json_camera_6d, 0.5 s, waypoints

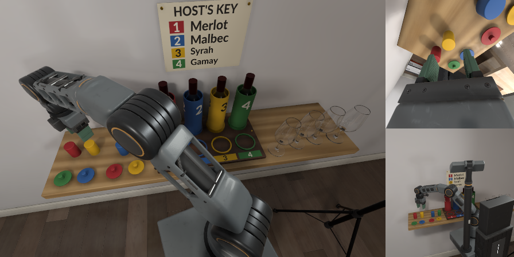R -372 11 597, 1 64 77, 86 39 -33, 54. Base. Camera 591, 0 -64 -77
{"arm": {"position": [-0.372, 0.011, 0.597], "rotation": [0.514, -0.660, 0.547, 0.858, 0.391, -0.334], "gripper": 0.054}, "base": [0.000, 0.000, 0.000]}

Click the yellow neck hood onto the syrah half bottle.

{"arm": {"position": [-0.375, 0.071, 0.673], "rotation": [0.514, -0.658, 0.551, 0.858, 0.396, -0.329], "gripper": 0.054}, "base": [0.000, 0.000, 0.000]}
